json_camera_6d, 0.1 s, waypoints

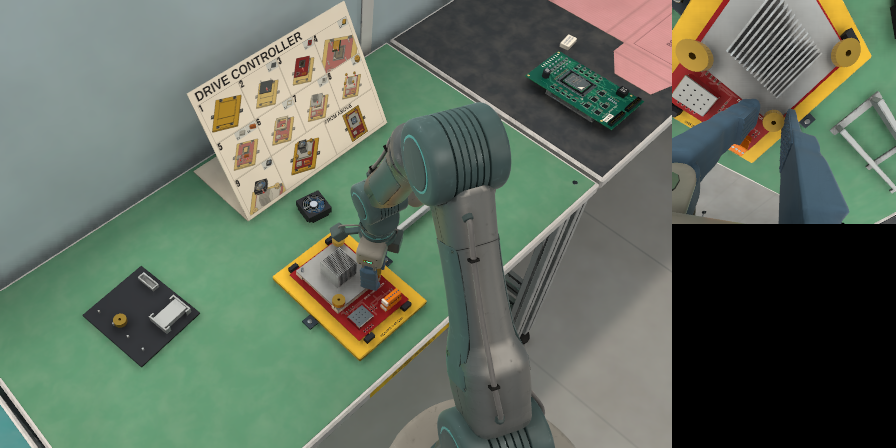R 79 80 1471, 2 51 86, 31 -82 48, 31. Base. Camera 1273, 1 -60 -80
{"arm": {"position": [0.079, 0.080, 1.471], "rotation": [-0.951, -0.252, 0.177, 0.307, -0.822, 0.479], "gripper": 0.031}, "base": [0.000, 0.000, 0.000]}

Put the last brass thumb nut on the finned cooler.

{"arm": {"position": [0.073, 0.052, 1.431], "rotation": [-0.954, -0.245, 0.172, 0.299, -0.822, 0.484], "gripper": 0.028}, "base": [0.000, 0.000, 0.000]}
